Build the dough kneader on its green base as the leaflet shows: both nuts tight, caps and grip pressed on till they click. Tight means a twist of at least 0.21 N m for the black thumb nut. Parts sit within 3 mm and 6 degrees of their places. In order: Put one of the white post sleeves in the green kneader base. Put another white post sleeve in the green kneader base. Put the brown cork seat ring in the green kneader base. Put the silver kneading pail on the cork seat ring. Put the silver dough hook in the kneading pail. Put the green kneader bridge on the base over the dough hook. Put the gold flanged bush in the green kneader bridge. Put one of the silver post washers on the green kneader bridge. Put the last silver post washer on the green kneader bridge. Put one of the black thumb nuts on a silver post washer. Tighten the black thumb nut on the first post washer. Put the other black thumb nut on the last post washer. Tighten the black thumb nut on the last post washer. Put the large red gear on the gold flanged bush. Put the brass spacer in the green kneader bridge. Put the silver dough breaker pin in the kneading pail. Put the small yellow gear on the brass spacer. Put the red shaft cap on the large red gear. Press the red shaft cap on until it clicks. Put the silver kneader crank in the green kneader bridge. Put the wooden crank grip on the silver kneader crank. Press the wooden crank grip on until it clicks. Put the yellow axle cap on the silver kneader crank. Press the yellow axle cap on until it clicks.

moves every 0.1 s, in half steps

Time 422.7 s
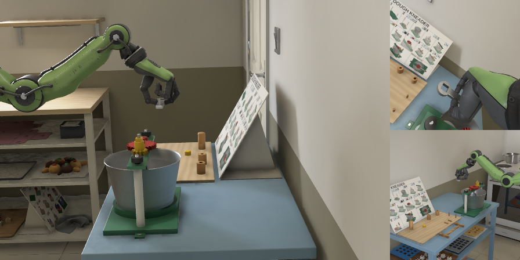C514 R475576632500600500600500498006t517532607i518561608m506544563r490542556e387563628

B489501452
R502500504 B492501463
B494501475
B497500486
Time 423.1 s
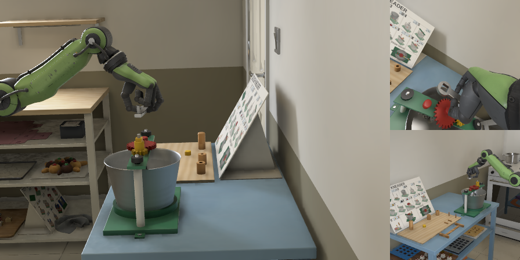C514 R465577611500600500599500486006t517532607i518561608m506544563r490542556e377563617

R501498503 B501500492
B507500484
R503500499 B515500468
R502502494 B522499450
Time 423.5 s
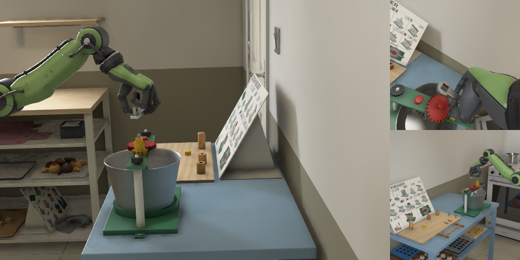C514 R465576603500600500598500481006t517532607i518561608m506544563r490542556e377563613

B527499437
R500502496 B530498431
B530498430
B528499434
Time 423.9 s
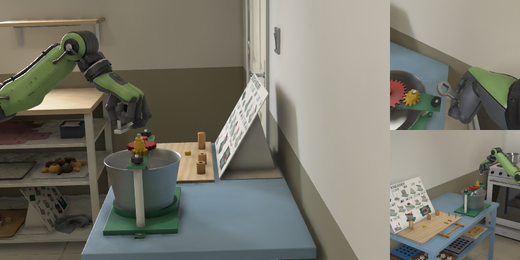C514 R461577567500600500593500463006t517532607i518561608m506544563r490542556e376563594

B524499444
B519499457
B512500473
R500496504
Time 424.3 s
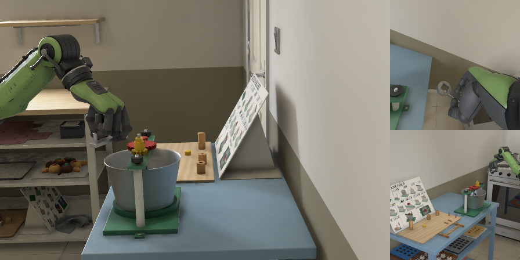C514 R454577543500600500587500451006t517532607i518561608m506544563r490542556e374563581

R500496507
hold
hold
R499500497500500500500
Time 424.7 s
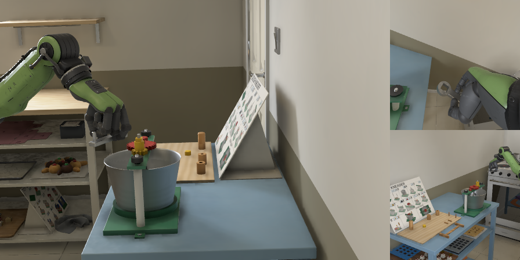C514 R454576544500600500587500451006t517532607i518561608m506544563r490542556e374563581

hold
hold
hold
hold
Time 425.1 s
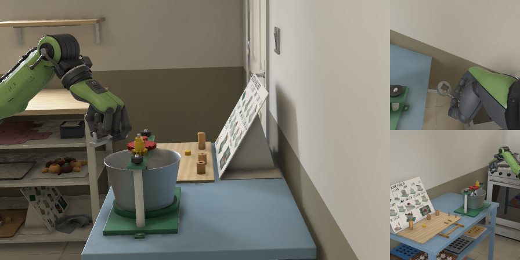C514 R454576544500600500587500451006t517532607i518561608m506544563r490542556e374563581

hold
R508498521500494500500
R515498547500488500500
R522498573500480500500
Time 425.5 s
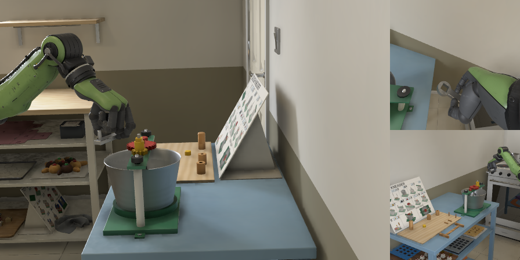C514 R456577550500600500590500456006t517532607i518561608m506544563r490542556e375564584

R526498590500476500500
R526500597500474500500
R522500599500472500500
R518500602500472500500
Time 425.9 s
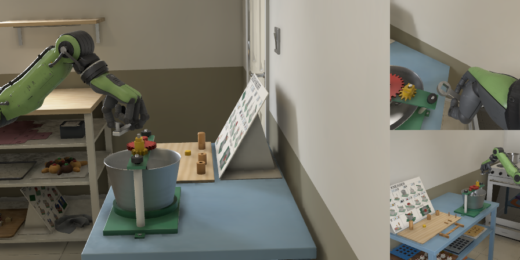C514 R461577570500600500597500475006t517532607i518561608m506544563r490542556e378566594

R517500599500472500500
R513516580500478500500
R507532556500484500500
R501538529
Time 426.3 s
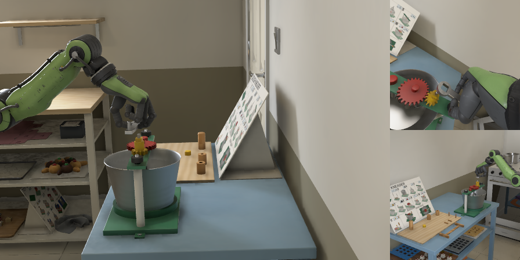C514 R463581585500600500599500489006t517532607i518561608m506544563r490542556e379569603

R501528510
R501516503500500500500
hold
hold
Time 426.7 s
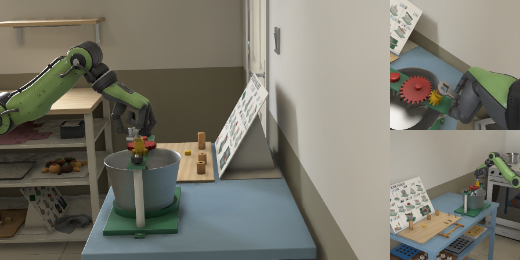C514 R463584585500600500599500490006t517532607i518561608m506544563r490542556e378571604

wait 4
R500496500
hold
hold
hold
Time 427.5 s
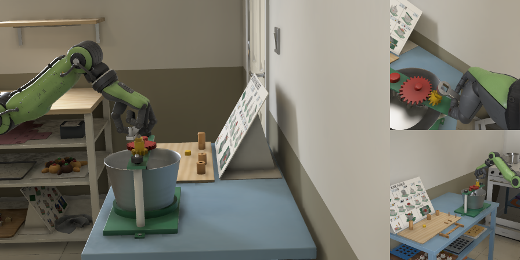C514 R463584585500600500599500490006t517532607i518561608m506544563r490542556e378571604

R499510502497496501500
R501518503494492501500
R502520501494492501500
R502516501496494500500
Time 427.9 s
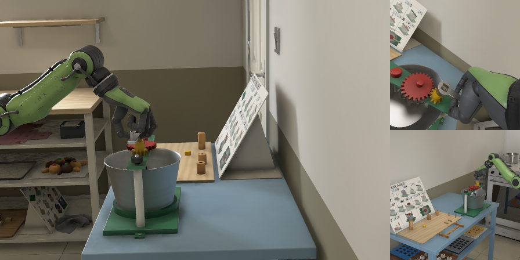C514 R464587585500600497600500494006t517532607i518561608m506544563r490542556e378572604

R502512501496494500500
R502510501
R502508501497496501500
R500508500497496501500
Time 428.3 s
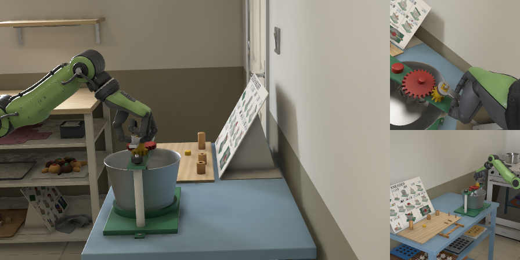C514 R464590585500600495600500498006t517532607i518561608m506544563r490542556e377573605

R500504500
hold
hold
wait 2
R500500500498498499500
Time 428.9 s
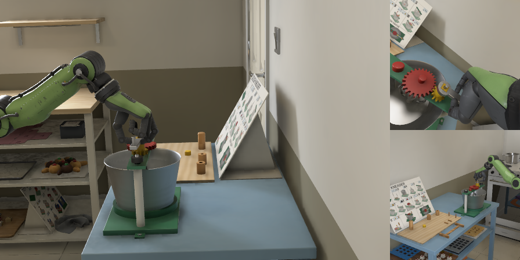C514 R464590585500600494600500498006t517532607i518561608m506544563r490542556e377573605

R502502501496496500500
R502502501496494500500
R502502501496494500500
R502502501496494500500
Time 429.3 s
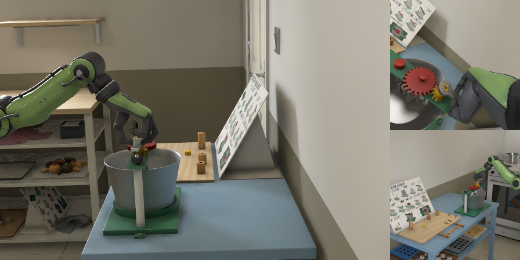C514 R464591585501600491600499503006t517532607i518561608m506544563r490542556e377573605

R502504501496494500500
R502502501497496501500
hold
hold
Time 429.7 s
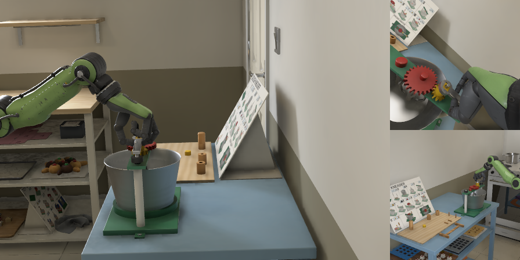C514 R465591585501599490600500505006t517532607i518561608m506544563r490542556e377573605

hold
hold
R500500500t500503498i501496498
Rt499500500i500499500
Rt500498500i500502500
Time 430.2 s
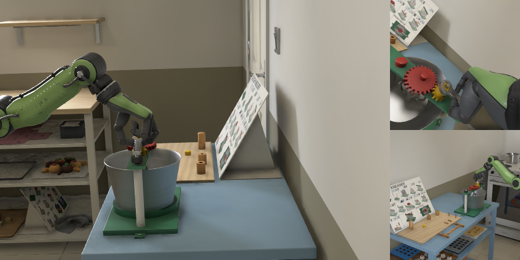C514 R465591585501599490600500505006t517532607i518561608m506544563r490542556e377573605

Rt500497501i499503500
Rt500495501i499504499
Rt500494500i499506499m500499503r500499502
Rt500496499m500500506r500499505
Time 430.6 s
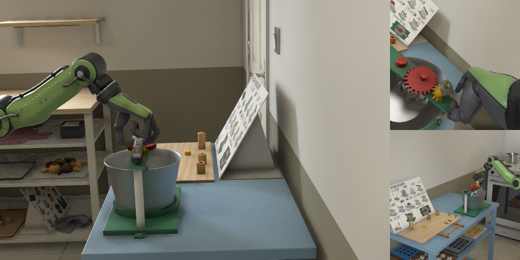C514 R465591585501599490600500505013t517527608i517566607m506544564r490542556e377573605

Rt500499499i500503500m500500506r500499505
Rm500500506r500499506
Rm500500505r500499505
Rm500500504
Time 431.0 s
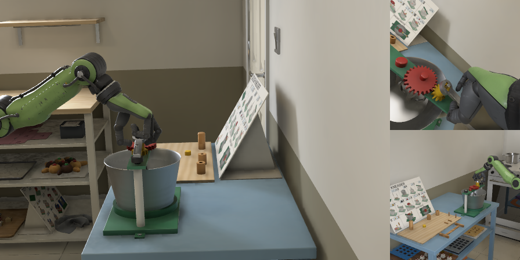C514 R465591585501599490600500505016t517525607i517568607m506544572r490540564e377573605

Rr500500502
Rr500500501
hold
R500488500503506499500
R498468499510514499500
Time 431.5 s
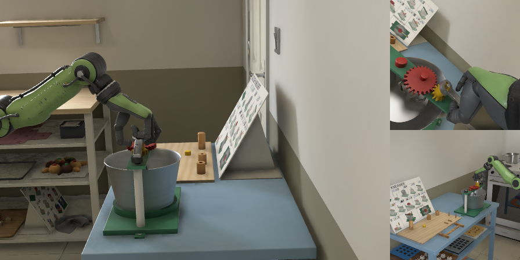C514 R465591585501600491600500504016t517525607i517568607m506544574r490540566e377573605

R499454497513520499500
R499452497514520500500
R501466498512516500500
R501482498
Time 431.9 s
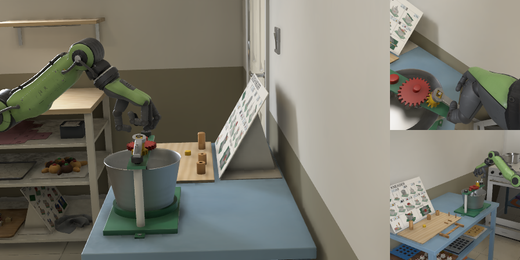C514 R465582585501600499600499490016t517525607i517568607m506544574r490540566e379569603

hold
hold
B500500501
B497500506
B493500516
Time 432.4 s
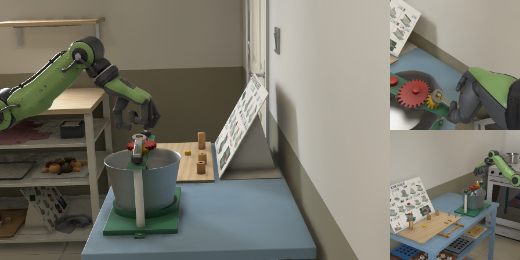C514 R465581586501600500599499490016t517525607i517568607m506544574r490540566e379569604

B488500529
R498498506 B483499542
B478499554
B475498563
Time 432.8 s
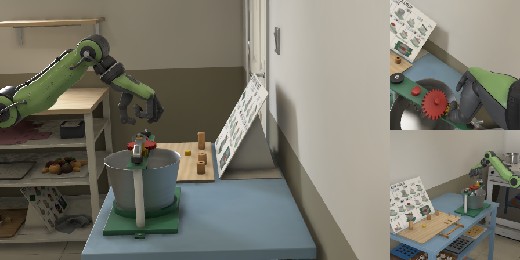C514 R466581605501600500600499500016t517525607i517568607m506544574r490540566e379569614

R500498500 B471498571
B468497577
R499498502 B466497582
B465497585
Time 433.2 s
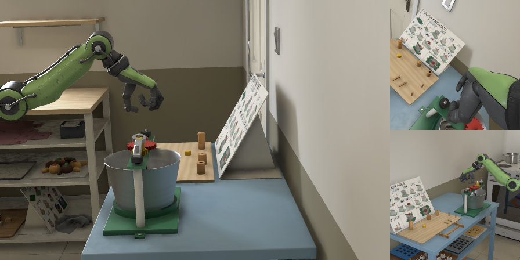C514 R463581644500600500598500521016t517525607i517568607m506544574r490540566e376568635

B465497584
B465496584
B467497580
B468497574
